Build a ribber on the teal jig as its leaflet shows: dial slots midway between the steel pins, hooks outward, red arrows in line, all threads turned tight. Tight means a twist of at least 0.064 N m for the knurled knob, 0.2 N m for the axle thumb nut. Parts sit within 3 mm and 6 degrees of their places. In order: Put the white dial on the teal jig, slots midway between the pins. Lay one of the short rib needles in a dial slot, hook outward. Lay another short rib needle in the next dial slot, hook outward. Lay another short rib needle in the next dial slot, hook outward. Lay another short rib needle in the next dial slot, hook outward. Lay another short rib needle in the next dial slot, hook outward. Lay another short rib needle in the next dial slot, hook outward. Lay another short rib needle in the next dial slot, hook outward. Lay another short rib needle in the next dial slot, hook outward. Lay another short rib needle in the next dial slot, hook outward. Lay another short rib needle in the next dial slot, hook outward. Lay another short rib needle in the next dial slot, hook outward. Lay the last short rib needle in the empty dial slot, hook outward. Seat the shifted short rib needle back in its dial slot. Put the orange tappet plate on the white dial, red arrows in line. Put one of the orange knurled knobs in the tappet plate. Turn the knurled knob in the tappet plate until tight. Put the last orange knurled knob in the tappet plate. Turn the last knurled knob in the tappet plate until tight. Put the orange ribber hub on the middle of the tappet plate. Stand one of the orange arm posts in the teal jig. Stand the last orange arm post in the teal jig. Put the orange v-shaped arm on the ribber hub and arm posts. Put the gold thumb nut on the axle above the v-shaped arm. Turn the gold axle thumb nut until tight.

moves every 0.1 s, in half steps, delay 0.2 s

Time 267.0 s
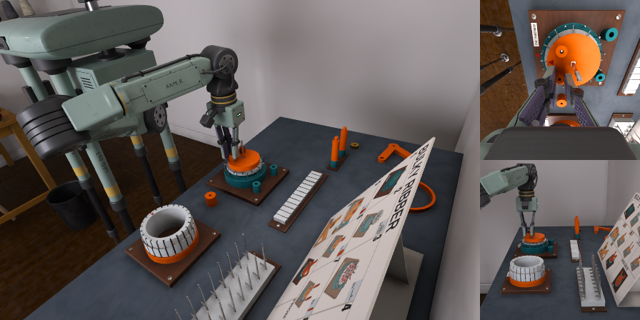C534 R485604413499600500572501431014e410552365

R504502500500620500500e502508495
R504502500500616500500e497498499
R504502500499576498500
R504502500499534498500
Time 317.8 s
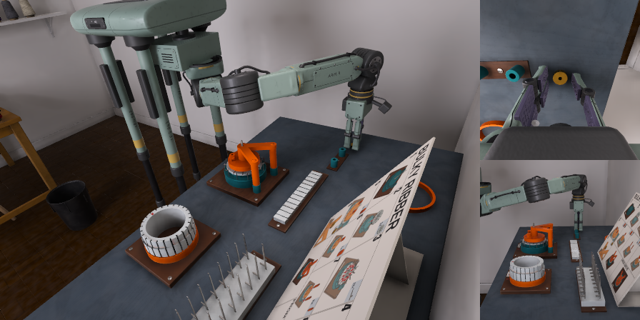C534 R582623443500600500563500578040e497562411

hold
hold
R500500500500500500469
hold
hold
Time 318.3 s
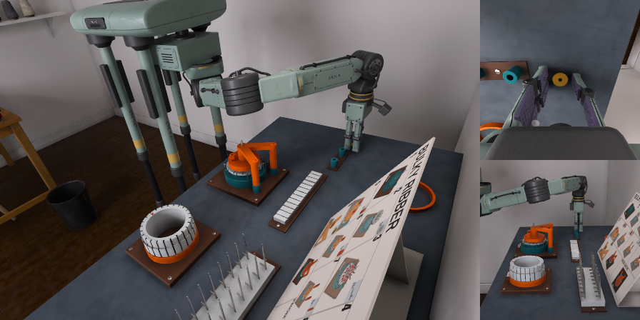C534 R582624443500600500563500578040e497562411

hold
hold
hold
hold
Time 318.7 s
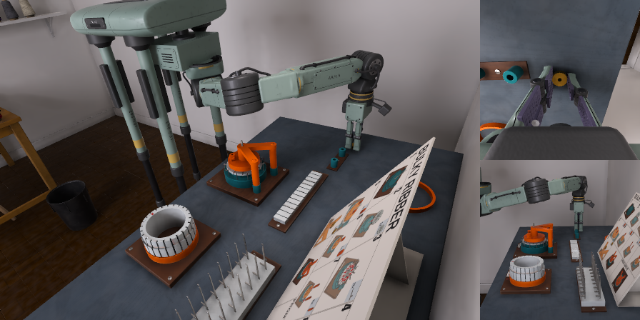C534 R582624443500600500563500578023e497562411

hold
R500498500
R500496500
R495480498e495484503
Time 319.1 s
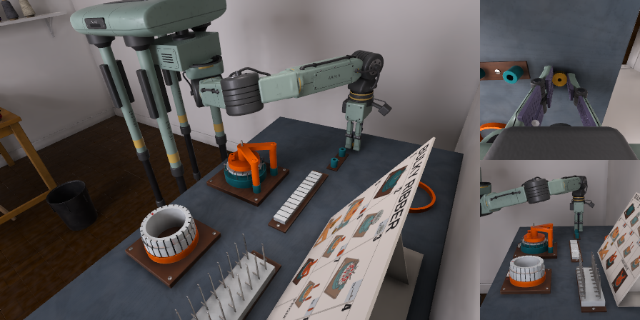C534 R582624443500600500563500578022e497562411

R485454496500496500500e483472502
R463434489500494500500e463466498
R437432480501490502500e437468490
R416436474501488502500
